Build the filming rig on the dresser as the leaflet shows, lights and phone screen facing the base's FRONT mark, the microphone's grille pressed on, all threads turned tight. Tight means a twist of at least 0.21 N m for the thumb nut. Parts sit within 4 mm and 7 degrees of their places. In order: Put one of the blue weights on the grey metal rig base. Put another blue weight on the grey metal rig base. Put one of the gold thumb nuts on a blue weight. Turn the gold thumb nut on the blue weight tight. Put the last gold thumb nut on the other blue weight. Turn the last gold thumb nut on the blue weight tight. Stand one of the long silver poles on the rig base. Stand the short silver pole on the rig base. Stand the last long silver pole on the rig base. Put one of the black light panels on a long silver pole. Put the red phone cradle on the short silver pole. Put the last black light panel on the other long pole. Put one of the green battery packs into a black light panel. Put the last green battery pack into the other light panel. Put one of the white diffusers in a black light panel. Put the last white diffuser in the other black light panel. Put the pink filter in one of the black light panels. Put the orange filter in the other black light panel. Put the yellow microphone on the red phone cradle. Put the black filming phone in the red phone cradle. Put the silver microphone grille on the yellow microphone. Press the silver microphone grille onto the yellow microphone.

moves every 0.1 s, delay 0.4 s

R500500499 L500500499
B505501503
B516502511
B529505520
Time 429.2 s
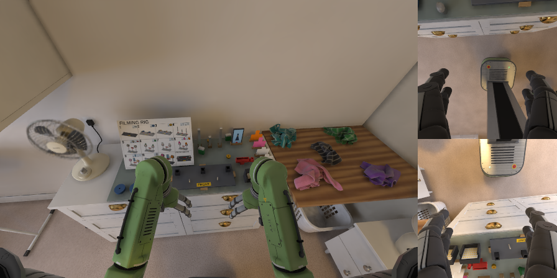C544 R541655310500600500400500500126t518426647i518574647m482574647r482426647e550620239 L464655312500600500600500500126t518574647i518426647m482426647r482574647e451619240

B537506526
R498502508 B536506525
B527504518
hold
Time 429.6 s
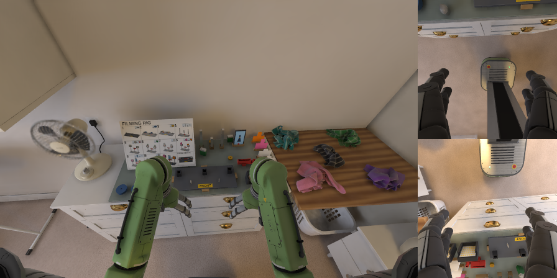C544 R540654311500600501400500500126t518426647i518574647m482574647r482426647e550620243 L464654313500600501600500500126t518574647i518426647m482426647r482574647e450619244

hold
hold
hold
hold
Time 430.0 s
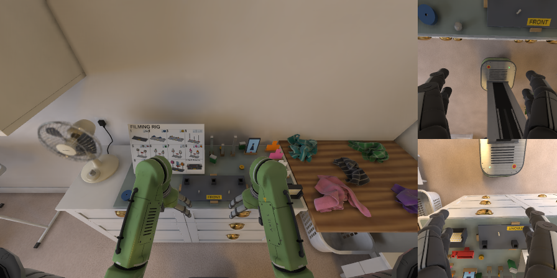C545 R541655308500600498400500500126t518426647i518574647m482574647r482426647e551619233 L464656309501600499600499500126t518574647i518426647m482426647r482574647e452618235

L499503509
hold
hold
hold
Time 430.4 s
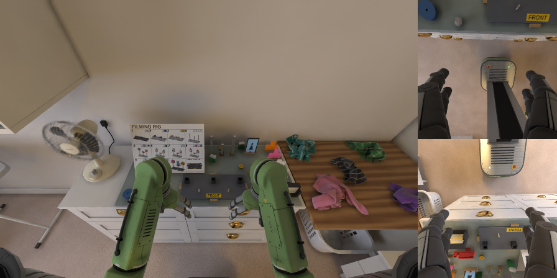C544 R540654311500600500400500500126t518426647i518574647m482574647r482426647e550620241 L464654312500600500600500500126t518574647i518426647m482426647r482574647e451619243

hold
R510505504 L491504503500497500500t500497500i500503500m500503500r500497500
R520513516 L481512514500493500500t500492500i500509500m500509500r500491500
R529520528 L472517523500489500500t500488500i500512500m500512500r500488500
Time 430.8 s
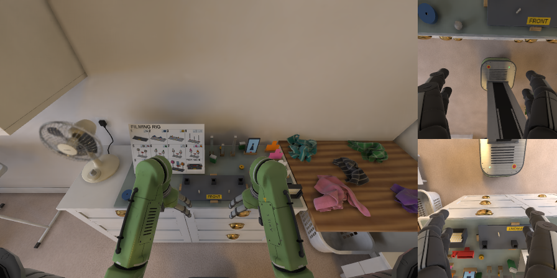C544 R541655309500600499400500500126t518426647i518574647m482574647r482426647e551620238 L464655311500600499600500500126t518574647i518426647m482426647r482574647e451618239

R536524533e501508524 L467520527500485500500t500490500i500511500m500511500r500489500e500511519
R544523529e504502521 L465521527500482500500t500492500i500511500m500511500r500489500e498507520
R550519520e503500510 L465520525501480501500t500494500i500511500m500511500r500489500e496508521
R555511506e508504511 L465519523501479501500t500495500i500511500m500511500r500489500e497505511
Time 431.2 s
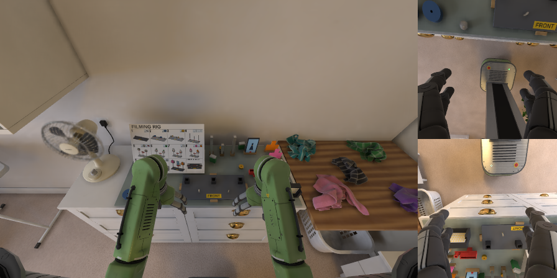C544 R548660317500600500400500500126t518426647i518574647m482574647r482426647e550623246 L456659318501600500600500510115t518566647i518435647m482435647r482565647e451622246

R558503495 L467517521501479501500t500494500i500511500m500511500r500489500
R558500489 L468516522501479501500t500493500i500511500m500511500r500489500
R555499488501500499500 L468516523501479501500t500492500i500511500m500511500r500489500
R544500492 L469517522501480501500t500491500i500505500m500505500r500495500
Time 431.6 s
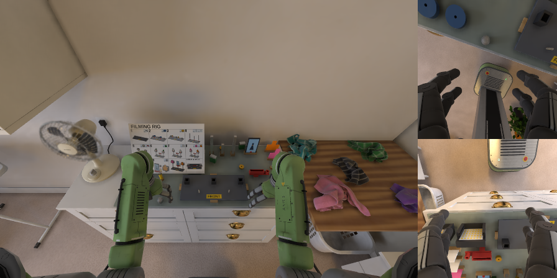C544 R569668325499600499400499500126t518426647i518574647m482574647r482426647e553623252 L441668328501600499592500538092t518556647i518448647m482448647r482552647e450623254

R531502496 L472516521501481501500t500491500i500505500m500505500r500495500
R516501498 L475515518501483501500t500491500
L477513516501485501500t500499500i500508499m500508499r500492499
R500499498 L480512514502488500500t500486498i500524495m500524495r500476495
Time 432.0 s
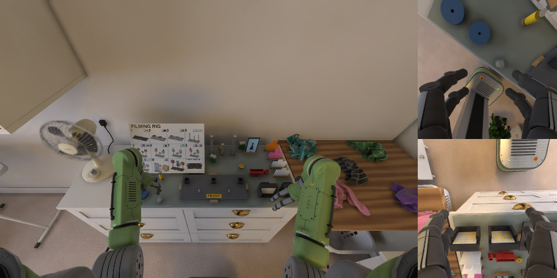C544 R592668322499600500400499500126t518426647i518574647m482574647r482426647e557623255 L427675338501600499576500565071t518547647i518460647m482460647r482540647e445626265

L484511512502490500500t500499500i500501500m500501500r500499500
L489510508501492501500t500499500i500493501m500493501r500507501
L493509505500494501500
L496507502
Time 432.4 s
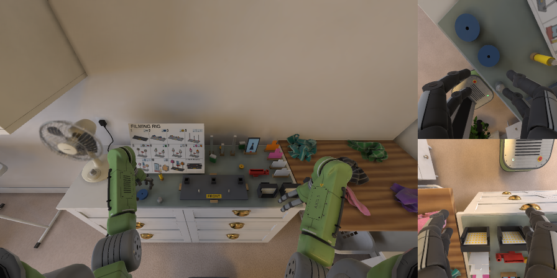C544 R597668321499600500400499500126t518426647i518574647m482574647r482426647e559623256 L417682346501600500559500580052t518538647i518470646m482470646r482530646e441628273

L498506501501499500500
L500506499501499500500
L500505499
L500503499500499500500
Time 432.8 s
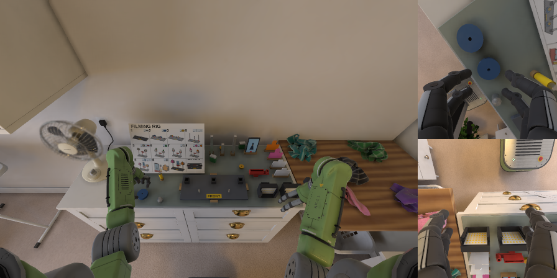C544 R597668321500600500400500500126t518426647i518574647m482574647r482426647e559623256 L413686349500600500552500586057t518537647i518464647m482464647r482536647e439628277

L500502500
hold
hold
hold
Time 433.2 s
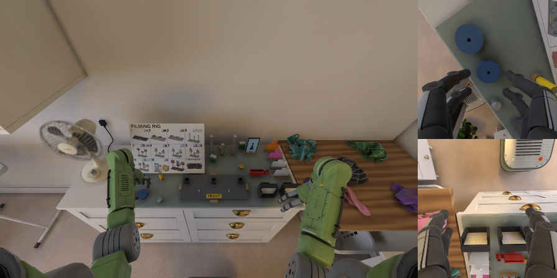C544 R597668321500600500400500500126t518426647i518574647m482574647r482426647e559623256 L413688349500600500551500586057t518537647i518464647m482464647r482537647e439629277

hold
hold
L500499498
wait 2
L500499499
hold
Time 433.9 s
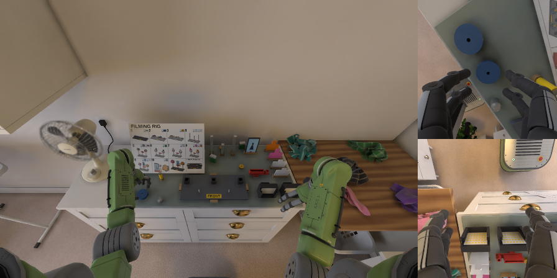C544 R597668321500600500400500500126t518426647i518574647m482574647r482426647e559623256 L413689349500600500550500586057t518537647i518463647m482463647r482537647e439629277

hold
L500511501
L499522503
L499525502
L500521500t500497500i500503500m500503500r500497500
L500512499t500491500i500508500m500508500r500492500
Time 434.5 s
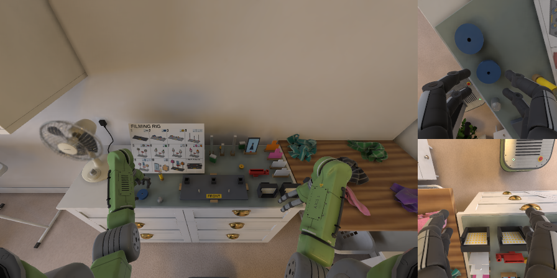C544 R597668321500600500400500500126t518426647i518574647m482574647r482426647e559623256 L413691350500600500551500586057t518537647i518463647m482463647r482537647e439630277

L500503499t500497500i500504500m500504500r500496500
Lt500490498i500515497m500515497r500485497
Lt500496500i500504500m500504500r500496500
Lt500498500i500502500m500502500r500498500
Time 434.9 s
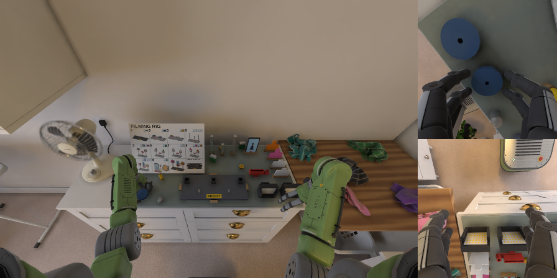C544 R597668321500600500400500500126t518426647i518574647m482574647r482426647e559623256 L413700350500600500550500586051t518533647i518466647m482466647r482534647e439632277

Lt500489497i500513497m500514497r500489497
Lt500480494i500526491m500527491r500475491
L500498499t500477491i500531487m500531487r500471488
L500489499t500479493i500528489m500528489r500474490
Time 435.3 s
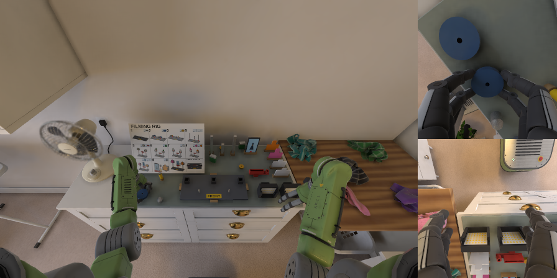C544 R597668321500600500400500500126t518426647i518574647m482574647r482426647e559623256 L413700350500600500550500586042t519530647i518472646m482472646r482527646e439632278

L501479499t499483494i500524491m500524491r500477492
L511477498t499485495i500521492m500521492r500480493
L525479497t499486496i500520494m500519494r500482494
L540482497t499487496i500518494m500518494r500483495
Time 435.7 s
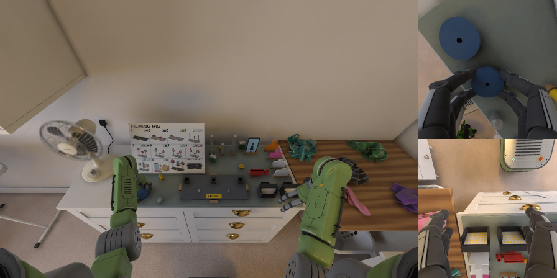C544 R597668321500600500400500500126t518426647i518574647m482574647r482426647e559623256 L413698350500600500550500586036t519527646i518475646m482475646r482524645e439632277

L551486497
L556490498t499488496i500517494m500517494r500484495
L557492499i500517495
L558494499m500517495
